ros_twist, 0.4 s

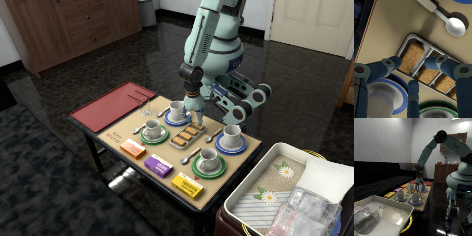R 131 -467 488, 0 8 -100, 2 -100 -8, 40, tips 0 -28 147, 24 14 146, -24 14 147. Base. Camera 741 -1175 1240, -57 55 -62, 74 67 -8

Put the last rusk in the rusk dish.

twist: {linear: {x: 0.000, y: 0.006, z: 0.074}, angular: {x: 0.00, y: 0.00, z: 0.00}}
gripper: {position: 0.081}
thumb: {thumb_x: 0.000, thumb_y: -0.054, thumb_z: 0.000}
index: {index_x: 0.050, index_y: 0.029, index_z: 0.000}
middle: {middle_x: -0.050, middle_y: 0.026, middle_z: 0.000}
cmd_vel: {linear: {x: 0.000, y: 0.000}, angular: {z: 0.000}}
